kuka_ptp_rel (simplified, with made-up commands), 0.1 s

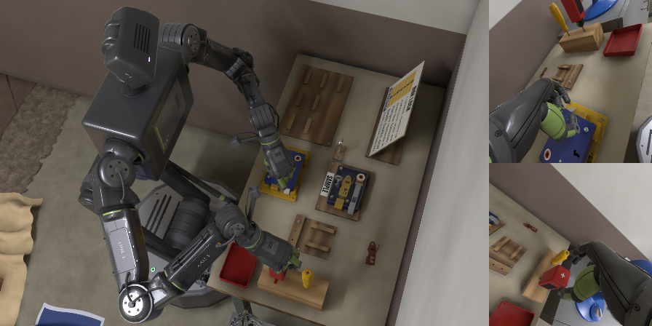R joints 58 56 -47 122 52 -92 53, 475 -242 248, -1 0 -100, 100 -3 -1, 59, tips 15 10 124, 23 84 125, 6 84 125, -10 40 66, -22 39 60. L joints 17 30 -42 125 30 -73 16, 371 49 67, 0 -9 -100, -76 65 -5, 12, tips 17 -28 106, 18 -66 108, 6 -44 74, -10 -40 66, -22 -39 59. Torso joints 444. Base. Camera 670 -725 1755, -22 42 -88, 94 33 -7

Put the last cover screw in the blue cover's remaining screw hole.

R: PTP_REL {A1 0.00, A2 0.05, A3 0.03, A4 0.14, A5 0.01, A6 -0.06, A7 0.08}
R: GRIP(58.9)
L: PTP_REL {A1 2.67, A2 -3.29, A3 -1.33, A4 -4.39, A5 -1.03, A6 -0.35, A7 -0.57}
L: GRIP(11.8)
